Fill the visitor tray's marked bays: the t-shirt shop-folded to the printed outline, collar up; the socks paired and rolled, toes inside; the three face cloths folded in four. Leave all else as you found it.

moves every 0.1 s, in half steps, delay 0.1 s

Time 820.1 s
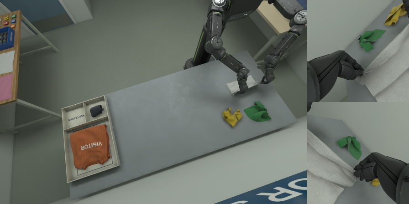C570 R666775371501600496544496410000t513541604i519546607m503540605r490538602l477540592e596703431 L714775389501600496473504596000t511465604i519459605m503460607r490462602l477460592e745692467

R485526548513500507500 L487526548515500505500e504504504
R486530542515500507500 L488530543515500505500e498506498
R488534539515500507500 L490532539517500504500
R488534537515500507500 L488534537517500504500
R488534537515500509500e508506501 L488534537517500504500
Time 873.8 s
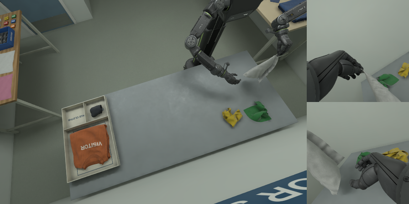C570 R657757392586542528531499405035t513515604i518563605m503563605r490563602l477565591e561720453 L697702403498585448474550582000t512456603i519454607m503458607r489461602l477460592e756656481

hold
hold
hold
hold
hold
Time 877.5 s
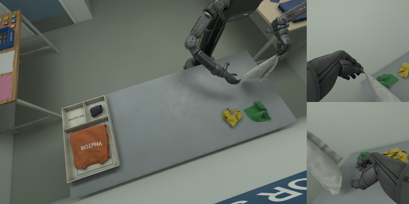C570 R657757392586542528531499405035t513515604i518563605m503563605r490563602l477565591e561720453 L697702403498585448474550582000t512456603i519454607m503458607r489461602l477460592e756656481

R504498498502500498500 L503498506500518500500
R504498498 L505500506500522500500
R504498498502500498500 L505500508500528500500
R506496495500500498500 L503498508500532500500e531506529
R506496495500500496500 L503498510500534500500e529506531
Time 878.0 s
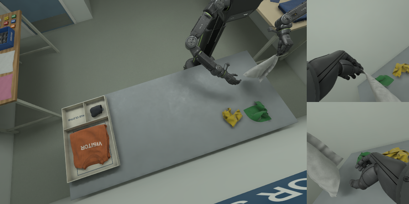C570 R657757391587541528531500405035t513515604i518563605m503563605r490563602l477565591e562720453 L697702404490585449486550586000t512456603i519454607m503458607r489461602l477460592e760657485

R506496495 L503498508500534500500e527506530
R504498496502500496500 L503498508500534500500e525508528
R503498494 L503498508498534500500e523506526
R503498494502500496500 L505498508498534500500
R504496496 L505498508500534500500
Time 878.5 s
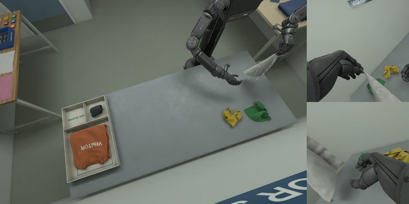C570 R658757390588539529531500405035t513515604i518563605m503563605r490563602l477565591e564722453 L697702405479585452507550586000t512456603i519454607m503458607r489461602l477460592e766659491

R506496495 L503498506500534500500
R504496496500500498500 L503498506500534500500
R504498496502500496500 L503498506500534500500
R504498496 L503498506500534502500
R504498496 L501498506500532502500
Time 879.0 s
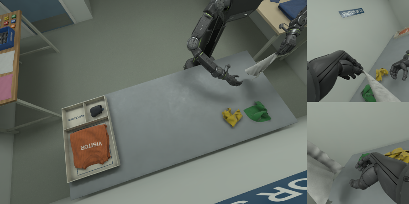C570 R659756388589536529531500405035t513515604i518563605m503563605r490563602l477565591e566723452 L697702406467585460531550581000t512456603i519454607m503458607r489461602l477460592e768657496

R504496496500500498500 L503498506500528500500
R504498496 L503498506500522500500
R502498498500502498500 L501500506500518500500
L498500504500512500500
hold
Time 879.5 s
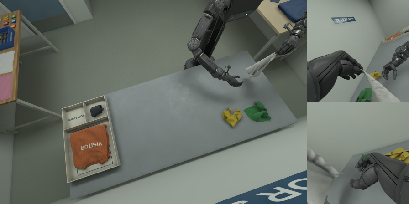C570 R660756387589535529531500405035t513515604i518563605m503563605r490563602l477565591e567724452 L697702407459585467545550574000t512456603i519454606m503458607r489461602l477460592e766652496

hold
hold
hold
hold
hold
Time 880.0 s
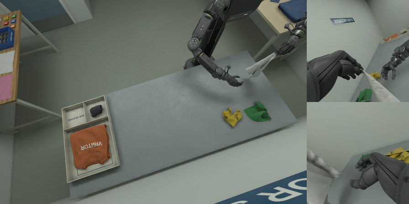C570 R660756387589535528530500405035t513515604i518563605m503563605r490563602l477565591e567724452 L697702407459585467546550573000t512456603i519454606m503458607r489461602l477460592e765651496

R502498502
hold
hold
hold
hold
hold
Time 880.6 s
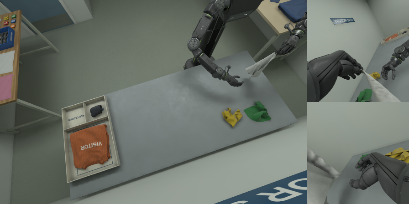C570 R660756387589535528530500405035t513515604i518563605m503563605r490563602l477565591e567724452 L697702407459585468546550573000t512456603i519454606m503458607r489461602l477460592e765651496

hold
R507498505500500498500t500502500i500497500m500497500r500497500l500496500
R513498507t500505500i500495500m500495500r500495500l500495500
R523496508502500496500i500495500
R529496509t500504500m500497500
R535498513502498496500t500507499i500495499
R537498512502500496500t500501500i500499500
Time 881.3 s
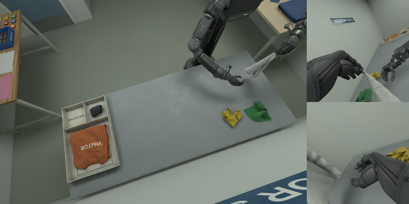C570 R663756387590533529530500405027t513519604i518558605m503559605r490559602l477560591e569726452 L697702407459585467546550573000t512456603i519454606m503458607r489461602l477460592e765651496

R540500514501500494500t500504499i500497499m500498499e523508492
R540500514t500498500i500502500m500499500e521506492
R540500514502500496500m500500501
R540500514t500498501m500501501
R538500514
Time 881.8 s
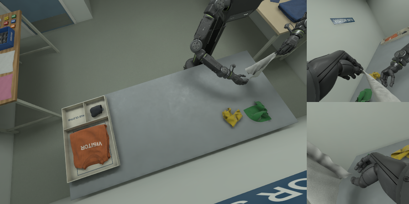C570 R672756390591529529531500405022t513522604i518557605m503557605r490558602l477560591e573727450 L697702407459585467546550573000t512456603i519454606m503458607r489461602l477460592e765651496

R536498515500500498500
R529498513
R521498510
R513500507
hold
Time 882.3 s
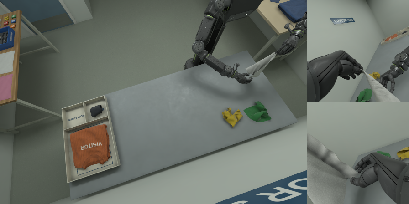C570 R680756393591528530531500405024t513521605i518557605m503558606r490558602l477560591e577728449 L697702407459585467546550573000t512456603i519454606m503458607r489461602l477460592e765651496

hold
hold
Rt500503500i500499501m500496500r500497500l500497500
Rt500505500i500496501m500494500r500495500l500495500
Rt500505500l500495500
Rt500505500i500493500m500494500r500495500l500495500
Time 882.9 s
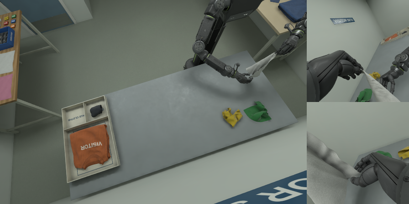C570 R680756393591528530531500405020t513524605i518557606m503555606r490556602l477558592e577729449 L697702407459585467546550573000t512456603i519454606m503458607r489461602l477460592e765651496

Rt500504500i500493500m500494500r500495500l500495500
Rt500504500i500493500m500494500r500495500l500495500
Rt500505500i500493499m500494499r500495500l500495500
Rt500505500i500492499m500494499r500495500l500495500
Rt500505500i500493499m500494500r500495500l501495500
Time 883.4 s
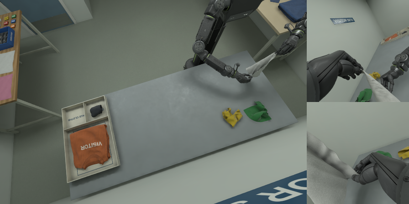C570 R680756393591528530531500405004t513530605i518547606m503546606r490548602l476550592e577729449 L697702407459585467546550573000t512456603i519454606m503458607r489461602l477460592e765651496

Rt500505500i500494499m500495500r500495500l501495500
Rt500507500i500494498m500495500r500495500l500495500
Rt500508499r500495500l500495500
Rt501513495i499492497m501496498r500496500l500496500
Rt503532486i497483492m501491495
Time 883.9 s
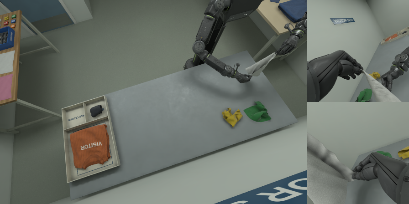C570 R680756393591528530531500405000t512532606i519542606m503540607r490541602l476542592e577729449 L697702407459585467546550573000t512456603i519454606m503458607r489461602l477460592e765651496

Rt506545473i495475486m502487492
Rt507547469i495474484m501486491
Ri495473484
hold
hold
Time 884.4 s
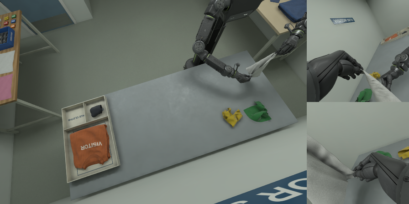C570 R680756393591528530531500405000t512539604i519542606m503541607r490539602l477540592e577729449 L697702407459585468546550573000t512456603i519454606m503458607r489461602l477460592e765651496

hold
hold
hold
hold
hold
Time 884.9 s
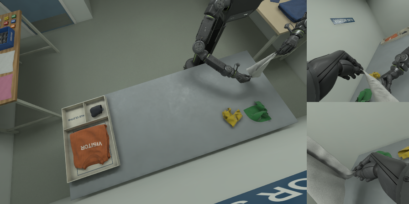C570 R680756393591528530531500405000t512540604i519542606m502540607r490539602l477540592e577729449 L697702407459585467546550573000t512456603i519454606m503458607r489461602l477460592e765651496

hold
hold
hold
hold
hold
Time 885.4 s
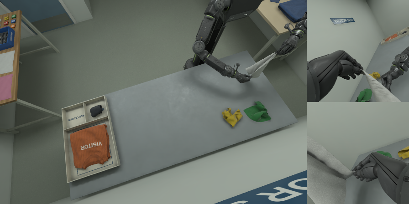C570 R680756393591528530531500405000t513541604i520543606m503538605r490539602l477540592e577729449 L697702407459585468546550573000t512456603i519454606m503458607r489461602l477460592e765651496

hold
hold
hold
hold
hold
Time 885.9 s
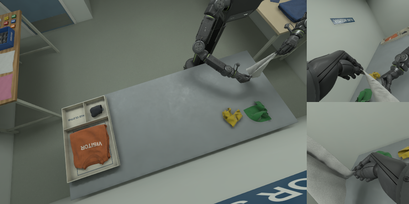C570 R680756393591528530531500405000t513541604i520543606m503538605r490539602l477540592e577729449 L697702407459585467546550573000t512456603i519454606m503458607r489461602l477460592e765651496

hold
hold
hold
hold
hold
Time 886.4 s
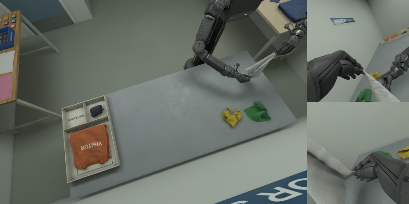C570 R680756393591528530531500405000t513541604i520543606m503538605r490539602l477540592e577729449 L697702407459585467546550573000t512456603i519454606m503458607r489461602l477460592e765651496

hold
hold
hold
hold
hold
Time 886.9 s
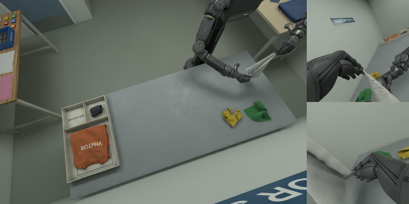C570 R680756393591528530531500405000t513541604i520543606m503538605r490539602l477540592e577729449 L697702407459585467546550573000t512456603i519454606m503458607r489461602l477460592e765651496

hold
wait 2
Re507514507
Re512526515
R500498502e514534523
R498496502e514532523 L500498504
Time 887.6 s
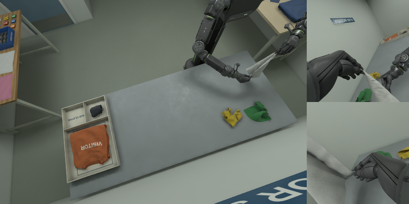C570 R680756393591528530531500405000t513541604i520543606m503538605r490539602l477540592e578730450 L697702407459585467546550573000t512456603i519454606m503458607r489461602l477460592e765651496

R494492501496500504500e503512510 L507502505
R486484499493500509500 L515504507498502498500
R478474496487500515500 L525508508498504496500
R471466495484498522500 L531510509495504494500
R467460493480498526500 L533514509495504494500
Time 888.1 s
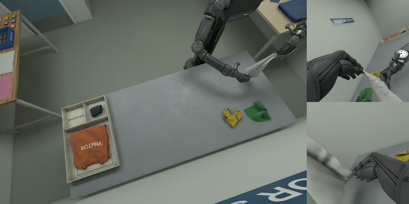C570 R678754392590533529531498405000t513541604i520543606m503538605r490539602l477540592e576731451 L699703407459585467547550573000t512456603i519454606m503458607r489461602l477460592e766651497

R465458493479498530500t507539471 L533518511495504494500
R465456495477498532500 L533520509495506492500
R468458497477498532500 L529520507495506492500
R472458499477500530500 L523520506495506494500
R474462499477504530500 L520522504495506494500
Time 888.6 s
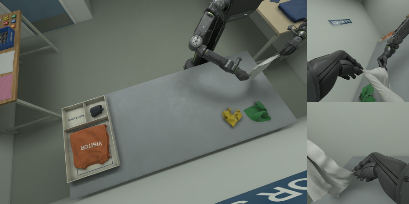C570 R670746390578558521534489407000t513541604i520543606m503538605r490539602l477540592e567713445 L707707409463586465552550569000t512456603i519454607m503458607r489461602l477460592e769653500

R478462500475504531500 L518522502
R480464500475506531500 L518522502498506496500
R480464498475504531500 L516524500498506496500
R482466500475504531500 L514524501495506494500
R484466502475504531500 L512524499495506494500
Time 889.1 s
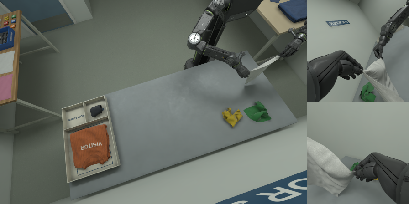C570 R665738389563577506534479408000t513542604i520543606m503538605r490539602l477540592e563707445 L711713409464586465557550565000t512456603i519454607m503458607r489461602l477460592e770656500

R488466503475506531500 L510524499496506496500
R490466503475506531500e505480489 L510526499498508496500
R492464503477508528500 L510526497498510498500
R494466505477508528500 L510526497498514498500
R496466504477510528500 L508526495498514500500e496524478
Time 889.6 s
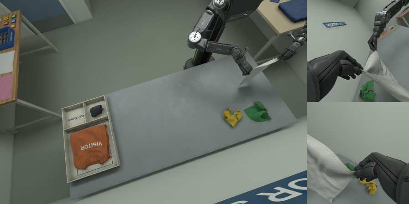C570 R662732388544589488535470411000t513542604i520543606m503539605r490539602l477540592e563703444 L714718408464586465562550561000t512456603i519454606m503458607r489461602l477460592e771660498

R496466504477510528500 L506524495500514500500e496526478
R497470506480510526500 L506522495500512500500e496526480
R499474506482508520500 L504518496500510500500e496524482
R501480506487506515500t507538472 L504514498500508500500e496520484
R500486504491502509500m502490494 L502508500e499514492
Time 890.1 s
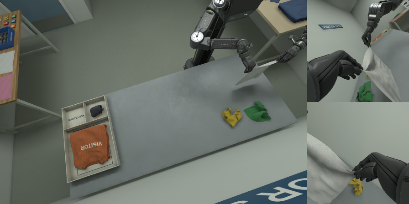C570 R660725389526592471536463414000t513543603i520544606m503536604r490539602l477540592e567701441 L715724406461586469567550554000t512456603i519455606m503458607r489461602l477460592e771665495

hold
hold
hold
hold
hold
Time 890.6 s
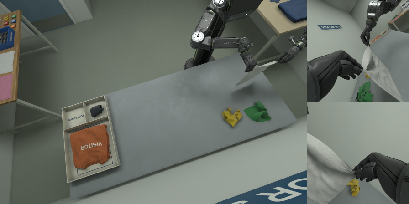C570 R660724389523592468536462415000t513543603i520544606m503536604r490539602l477540592e568700440 L715724406460586469568550554000t512456603i519455606m503458607r489461602l477460592e771667494

L498498502
R498502502
L498498502500502500500
L498498502
hold
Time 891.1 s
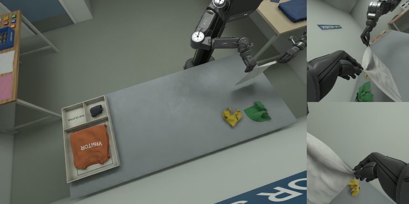C570 R660725389523592469536462415000t513543603i520544606m503536604r490539602l477540592e568700440 L715724406460586469568550553000t512456603i519455606m503458607r489461602l477460592e771667494

hold
R500498502
hold
hold
hold
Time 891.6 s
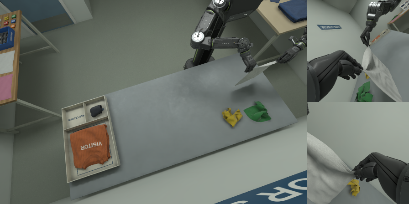C570 R660725388523592469536462415000t513543603i520544606m503536604r490539602l477540592e568700440 L715724406460586469568550553000t512456603i519455606m503458607r489461602l477460592e770667494

hold
hold
hold
hold
hold
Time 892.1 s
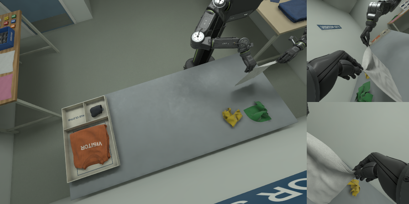C570 R660725388523592469536462415000t513543603i520544606m503536604r490539602l477540592e568700440 L715724406460586469568550553000t512456603i519455606m503458607r489461602l477460592e770667494

hold
R501500490500502502500 L503500490
R504500476498502504500 L506500475e490516479
R508504461499502506500 L510504461
R510506455497502506500 L512506455
R508512457497504508500 L512512459
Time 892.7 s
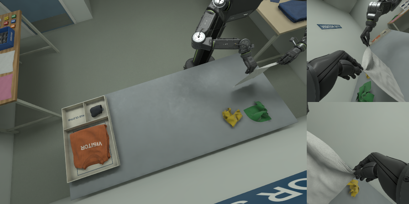C570 R661725385521592468536462415000t513543603i520544606m503536604r490539602l477540592e570700439 L716725402460586470568550553000t512456603i519455606m503458607r489461602l477460592e769668491

R505518465495506509500 L509518467
R502526482497504506500 L504528483
R500534496499502506500 L502536498
R497538510502502504500 L497538512
R492538521e496510504 L494538523
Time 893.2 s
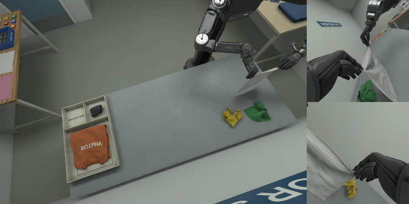C570 R662729378515593466536463415000t513543603i520544606m503536604r490539602l477540592e575702437 L718729396460586470568550553000t512456603i519454606m503458607r489461602l477460592e766673486

R489534533504500502500 L489534535
R486528544504500502500 L486526544
R483524550504500502500 L483522550
R483522552504500502500 L483520552
R483522550504500504500 L485522552502500498500
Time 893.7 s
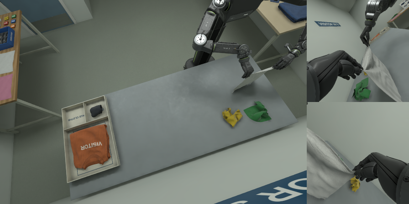C570 R660737385513594468536466413000t513543603i520544606m503536604r490539602l477540592e572704439 L716737402460586469568550553000t512456603i519454606m503458607r489461602l477460592e770677490

R485522548504500504500 L485522550
R484524546504500502500 L485524548502500496500
R484524546504500502500 L486524546502502496500
R484526546504500502500 L484526546504502496500
R486528544506500503500 L486528546
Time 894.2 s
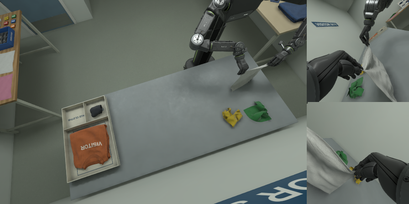C570 R657743395512595471537469413000t513544603i520544606m503536604r490539602l477540592e567707442 L712742413462587470569549554000t512456603i519454607m503458607r489461602l477460592e774680496

R486530542506500503500 L486530544
R486530542506500503500e489504509 L486530544502500498500
R486532542506500503500 L486532542
R486534540506500503500 L488532541504500496500
R488536537506500501500 L488534539
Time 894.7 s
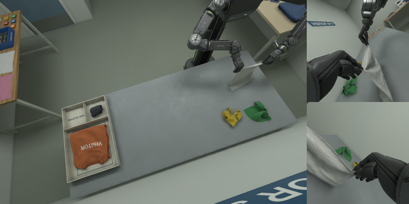C570 R654749403510596475538473411000t513544603i520544606m503536604r490539602l477540592e564709445 L709749421463588471570547554000t512456603i519454607m503458607r489461602l477460592e776684500

R488536537506500501500 L488536539
R488536537506500503500 L488538537502502498500t508463472
R488538537506500503500 L488538537502502498500
R489538535506500503500 L489538535502500496500
R489540533506500503500 L489540535504500496500
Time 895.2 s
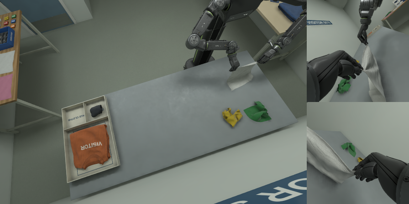C570 R651758412508598480538478410000t513544603i520544606m503536604r490539602l477540592e562712448 L707758430465590473571544555000t512456603i519454607m503458607r489461602l477460592e778689503

R489542531506500503500 L489540533
R489542531506500503500 L489542533
R489542531506500503500 L489542531502500498500
R489542529506500503500e499508506 L489542531502500496500
R491544529508500503500 L491544529
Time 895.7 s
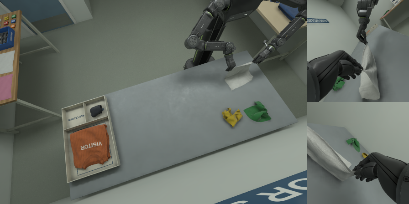C570 R649767419506599484539483409000t513544603i520544606m503536604r490539602l477540592e561716451 L704767437467591475572542556000t512456603i519454607m503458607r489461602l477460592e778697506

R491544527 L491544529504500496500
R492542525506500503500 L492542525
R492538521506500503500 L492538523
R494532519 L494532519502502498500
R495526515504500502500 L495524515
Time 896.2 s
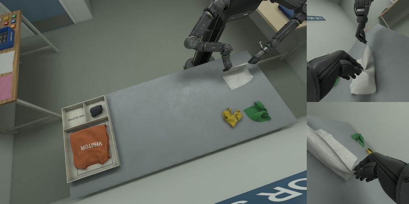C570 R647777425504599489539489409000t513544603i520544606m503536604r490539602l477540592e562718452 L702776443469592476572539557000t512456603i519454607m503458607r489461602l477460592e777704509

L497514510
R498506504 L499506506500500498500
R498500502
hold
hold
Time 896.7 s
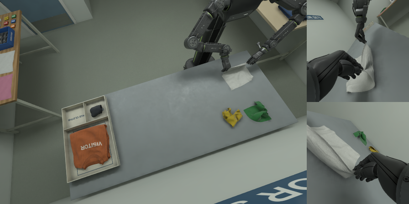C570 R647780426503600491539491408000t513544603i520544606m503536604r490539602l477540592e562720453 L702780444470592477573538557000t512456603i519454607m503458607r489461602l477460592e777706509

R500508498502500502500 L499508506500498500500
R502516496504498502500 L497516510500496500500
R505520489506498501500 L497522512500496500500
R509518485506498503500 L499518510500496500500
R512506475506498503500 L502508500500496500500
R513496467509498505500 L505496487
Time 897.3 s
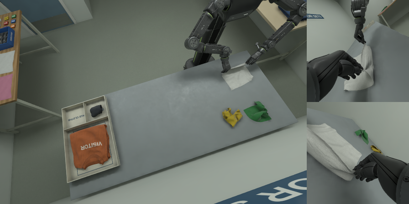C570 R647783425503600494540494409000t513544603i520544606m503536604r490539602l477540592e563721452 L701783446470593476572538558000t512456603i519454607m503458607r489461602l477460592e776710512

R514488458508498503500 L507488473
R516484454508498503500 L511484465
R517486452508496503500e527480469 L514486460
R515488452509498505500 L514490460502500500500
R515494452509498505500 L512496461506502501500
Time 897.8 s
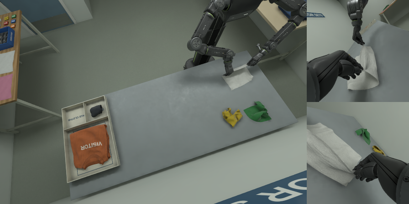C570 R651782416500600501542501409000t513544603i520544606m503536604r490539602l477540592e568718448 L703781440470592476571538559000t512456603i519454607m503458607r489461602l477460592e776708508

R516498454509498505500 L512500461508502501500
R516502454510496503500 L514504460510502501500
R516506454510496503500 L514504460508502501500
R516508454508496503500 L514506460508504503500
R514510456509498505500 L514508460509504505500
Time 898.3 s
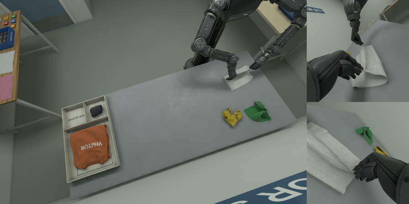C570 R654782405496600509544509411000t513544603i520544606m503536604r490539602l477540592e575716442 L706782431469593482571536560000t512456603i519454607m503458607r489461602l477460592e772703498

R514512456507500505500 L514514458509504505500
R514516458509500505500 L514518458511504505500
R512522461509500505500 L514522458511504507500
R512524461508500503500 L512522461509504507500
R510522463506500503500 L513522465509504507500
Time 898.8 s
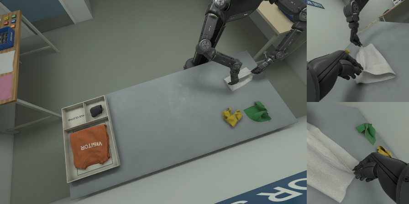C570 R658786396492599515544517412000t513544603i520544606m503536604r490539602l477540592e583716439 L709785422464593489572535561000t512456603i519454607m503458607r489461602l477460592e766702488

R511518467506500503500 L511520467509504507500
R507514473506500503500 L509516473507504505500
R506512479504500504500 L506512479504502504500
L503506490502502502500
hold
